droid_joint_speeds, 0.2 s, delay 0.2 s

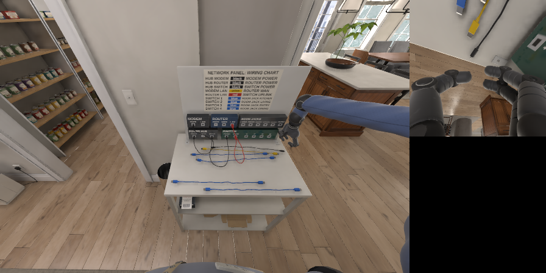R joints 89 56 -106 82 -70 -17 96, 857 -609 104, 19 -25 -95, 93 34 9, 23, tips 0 -23 159, 15 22 160, -15 22 160. Torso joints 848. Base. Head 0 42. Camera 141 -9 810, 74 0 -67, 0 -100 -1

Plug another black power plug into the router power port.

[-0.05, -0.08, 0.05, -0.19, -0.12, 0.15, 0.23, 0.85, 0.000, 0.000, 0.000, 0.000, 0.000, 0.000, 0.000, 0.000, 0.000, 0.000, 0.000, 0.000, 0.00, 0.00, 0.00]
